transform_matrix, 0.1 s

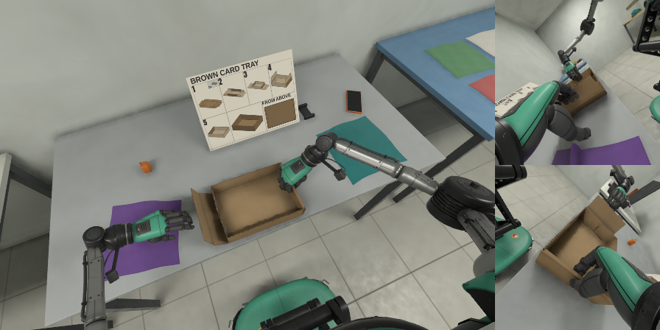R 486 -130 850, 0 -1 -100, -9 100 -1, 3, tips 16 35 124, 21 53 126, 6 53 125, -13 52 121, -27 51 109. L 464 270 881, -1 -52 -85, -1 85 -52, 69, tips 15 -6 125, 21 -91 125, 4 -90 125, -12 -90 122, -27 -89 109. Base. Camera 201 111 1601, 49 -15 -86, -34 -94 -4
right matrix: -0.996 -0.087 -0.003 0.486 -0.087 0.996 -0.006 -0.130 0.004 -0.006 -1.000 0.850; gripper: 0.003; thumb: 0.016 0.035 0.124; index: 0.021 0.053 0.126; middle: 0.006 0.053 0.125; ring: -0.013 0.052 0.121; little: -0.027 0.051 0.109
left matrix: -1.000 -0.006 -0.008 0.464 -0.001 0.853 -0.522 0.270 0.010 -0.522 -0.853 0.881; gripper: 0.069; thumb: 0.015 -0.006 0.125; index: 0.021 -0.091 0.125; middle: 0.004 -0.090 0.125; ring: -0.012 -0.090 0.122; little: -0.027 -0.089 0.109
base: 0.000 0.000 0.000

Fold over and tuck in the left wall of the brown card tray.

right matrix: -0.996 -0.086 -0.001 0.497 -0.086 0.996 -0.007 -0.131 0.002 -0.007 -1.000 0.851; gripper: 0.000; thumb: 0.018 0.075 0.102; index: 0.019 0.030 0.114; middle: 0.005 0.038 0.117; ring: -0.012 0.048 0.120; little: -0.026 0.050 0.109
left matrix: -1.000 0.021 -0.014 0.488 0.026 0.857 -0.514 0.262 0.001 -0.514 -0.858 0.882; gripper: 0.070; thumb: 0.015 -0.004 0.125; index: 0.021 -0.089 0.125; middle: 0.004 -0.089 0.125; little: -0.028 -0.091 0.108
